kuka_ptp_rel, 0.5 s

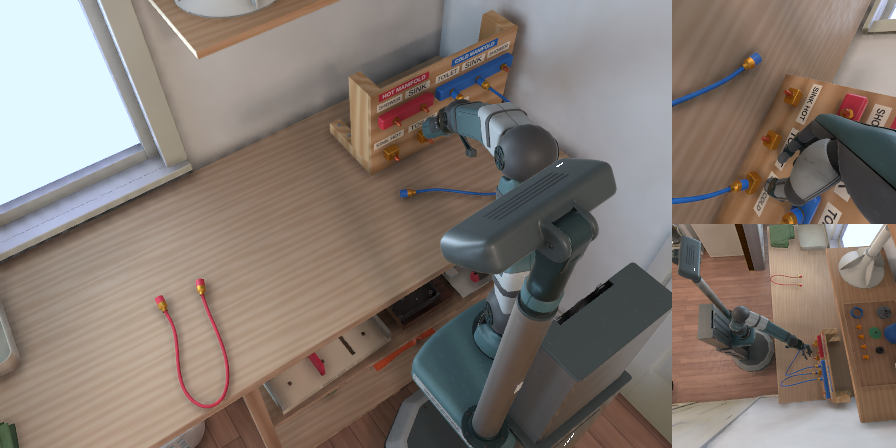R joints 25 13 114 9 -89, 559 -273 173, 23 -78 -59, 72 54 -43, 14, tips 15 27 124, 15 67 125, 6 43 74. Torso joints 537. Base. Camera -252 579 1273, 53 -31 -79, -57 -82 -5

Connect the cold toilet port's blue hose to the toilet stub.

PTP_REL {A1 -2.10, A2 -0.20, A3 8.34, A4 -10.53, A5 32.16}
GRIP(13.3)
